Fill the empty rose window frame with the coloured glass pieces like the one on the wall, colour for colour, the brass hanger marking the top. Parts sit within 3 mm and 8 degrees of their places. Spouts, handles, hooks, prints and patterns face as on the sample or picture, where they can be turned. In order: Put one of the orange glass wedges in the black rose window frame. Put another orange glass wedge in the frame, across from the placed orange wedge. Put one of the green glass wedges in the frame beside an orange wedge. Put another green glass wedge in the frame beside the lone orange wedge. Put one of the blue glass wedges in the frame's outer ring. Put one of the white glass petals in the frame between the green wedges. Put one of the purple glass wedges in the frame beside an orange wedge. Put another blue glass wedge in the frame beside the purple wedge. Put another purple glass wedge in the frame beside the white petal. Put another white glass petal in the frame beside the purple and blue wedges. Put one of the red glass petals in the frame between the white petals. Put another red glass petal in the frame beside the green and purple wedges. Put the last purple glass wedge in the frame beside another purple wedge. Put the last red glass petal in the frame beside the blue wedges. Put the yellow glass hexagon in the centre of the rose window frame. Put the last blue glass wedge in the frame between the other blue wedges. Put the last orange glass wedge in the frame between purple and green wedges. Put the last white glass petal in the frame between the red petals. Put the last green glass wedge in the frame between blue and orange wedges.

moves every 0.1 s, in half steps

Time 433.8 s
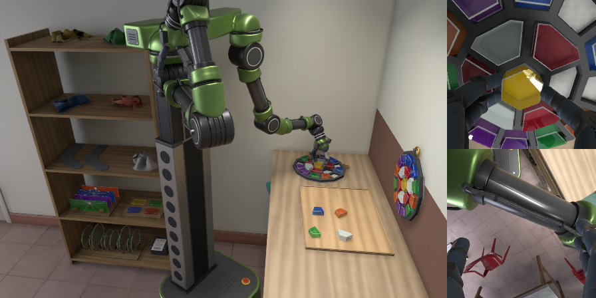C528 R468573508500600500579500439126t500425646i512574647m488574647e493597470 L631754694500600500559500420045t500532645i512469646m488469647e551676662

L498506498t500502500i500498500m500498500
L500500498t500503500i500497500m500496500
Li500497500
Li500497500
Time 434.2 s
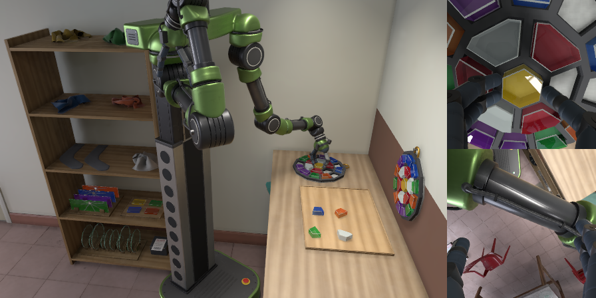C528 R468573508500600500579500439126t500425646i512574647m488574647e493597470 L631755694500600500559500420050t500535646i512467646m488467647e552676662

Li500497500m500497500
L498500500m500497500
Li500497500
L498496500m500496500
L496478503i500497500
L496460499t500496500i500502501m500502500
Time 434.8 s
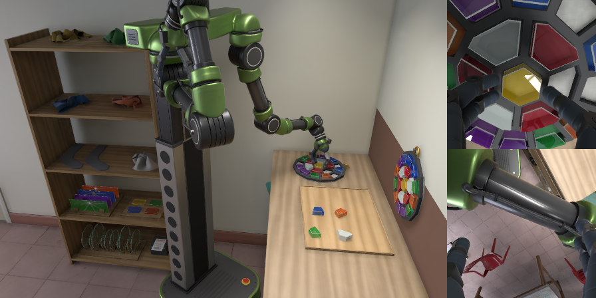C528 R468573508500600500580500439126t500425646i512574647m488574647e493597470 L631753694500600500560500420053t500535646i512465646m488464647e551676662

L490454477500504500500t500497499i500503500
L484460448500508500500t500494499i500506500m500507499
L477470419500514500500t500499500i500501500m500501500
L474478397498518500500t500496500i500503500m500503500
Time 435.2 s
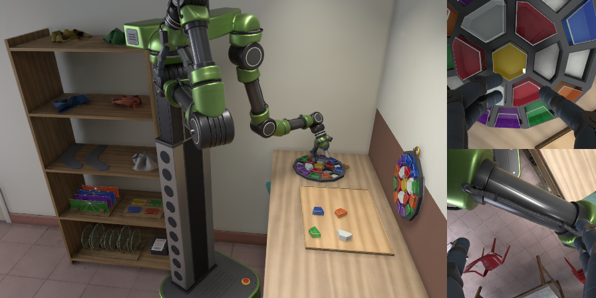C528 R468573508500600500580500439126t500425646i512574647m488574647e493597470 L629746684500600500555500416045t500531645i512469647m488469646e546678657

L471484383498522500500t500501500i500501500m500500501
L468488373498526500500t500501500m500501500
L465492370500528500500
L465496370500530500500
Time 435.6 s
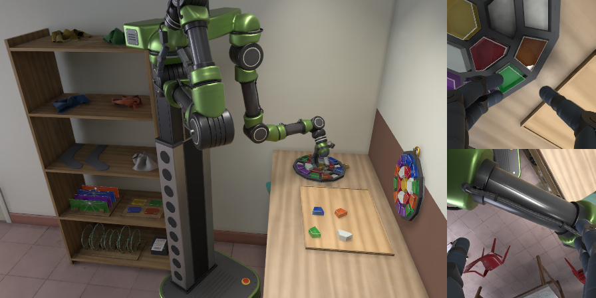C528 R468573508500600500579500439126t500425646i512574647m488574647e493597470 L623744661500600500541500409044t500531645i512470647m488470647e537681649

L465498370498532500500
L468498371498532500500
L465500370498534500500
L467502369498534500500
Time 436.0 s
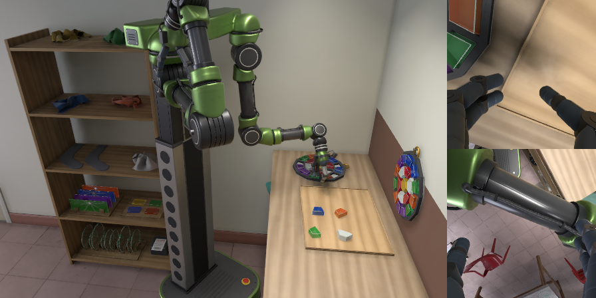C528 R468573508500600500580500439126t500425646i512574647m488574647e493597470 L617744638500600501521501402044t500531645i512470647m488470647e529682644

L467504369498532500500
L468504371498530500500
L468506371498530498500
L468506371498528498500
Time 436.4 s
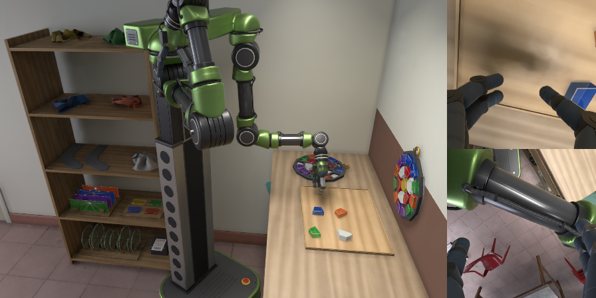C528 R468573508500600500580500439126t500425646i512574647m488574647e493597470 L612745614500600501502501400044t500531645i512470647m488470647e526682643

L469508377498524500500
L472510387498522500500
L477512406498518500500
L482514426498514500500
